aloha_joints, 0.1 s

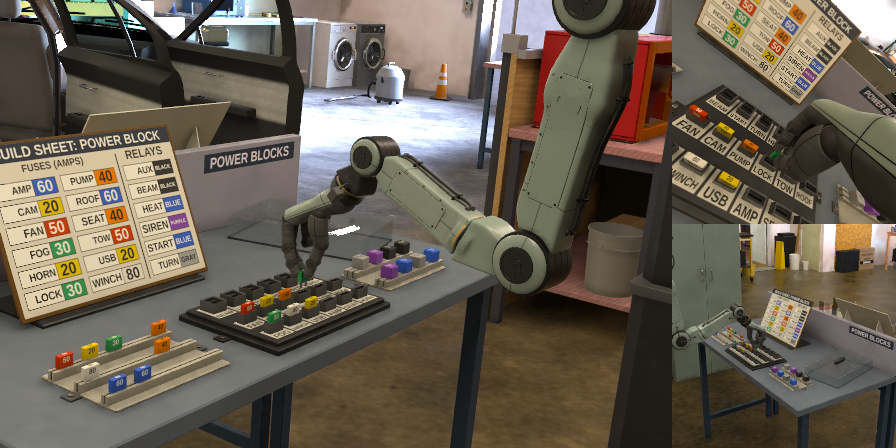R joints 4 3 112 4 -78 -5, 583 -1 78, 0 1 -100, 100 3 0, 2, tips 19 45 148, 30 65 150, 7 67 149, -13 51 68. Torso joints 780. Base. Camera -454 1342 613, 57 -78 -25, -80 -60 8
[0.065, 0.044, 1.953, 0.064, -1.359, -0.083, 0.02, 0.019, 0.045, 0.148, 0.030, 0.065, 0.150, 0.007, 0.067, 0.149, -0.013, 0.051, 0.068, 0.780, 0.000, 0.000, 0.000]

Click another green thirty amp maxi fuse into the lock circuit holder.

[0.062, 0.043, 1.945, 0.057, -1.347, -0.082, 0.00, 0.023, 0.075, 0.135, 0.027, 0.048, 0.143, 0.007, 0.053, 0.142, -0.013, 0.051, 0.068, 0.780, 0.000, 0.000, 0.000]
